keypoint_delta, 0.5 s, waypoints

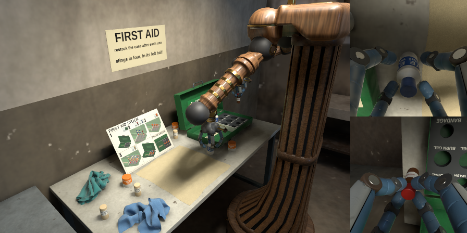R 509 660 1943, 14 98 15, -99 15 -3, 18, tips 0 -18 178, 19 0 178, 0 20 178, -19 0 178. L 196 813 1377, 0 100 0, 3 0 -100, 62, tips 0 41 179, 41 0 179, 0 -41 179, -41 0 179. Base. Camera 1678, -2 40 92, 100 5 0

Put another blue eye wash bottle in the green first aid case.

R500500500485502500515498500t501511494i484500491m501482490r515501492 L500502500499500510499500489t500495500i494500500m500506500r505500500 B500500500
